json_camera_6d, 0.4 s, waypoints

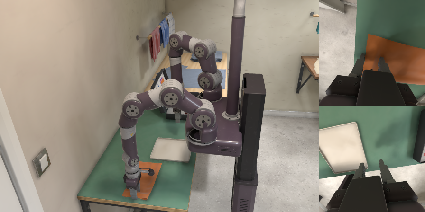R 118 79 1758, 6 88 47, 21 -47 86, 43. L -116 431 1396, 7 87 49, 20 -49 85, 42. Base. Camera 1040, -6 -88 -47
{"right": {"position": [0.118, 0.079, 1.758], "rotation": [-0.977, -0.046, 0.209, 0.206, -0.468, 0.859], "gripper": 0.043}, "left": {"position": [-0.116, 0.431, 1.396], "rotation": [-0.977, -0.043, 0.207, 0.201, -0.494, 0.846], "gripper": 0.042}, "base": [0.000, 0.000, 0.000]}

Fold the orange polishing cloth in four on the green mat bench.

{"right": {"position": [0.118, 0.079, 1.758], "rotation": [-0.977, -0.046, 0.209, 0.206, -0.468, 0.860], "gripper": 0.043}, "left": {"position": [-0.115, 0.429, 1.403], "rotation": [-0.976, -0.046, 0.214, 0.207, -0.504, 0.838], "gripper": 0.030}, "base": [0.000, 0.000, 0.000]}
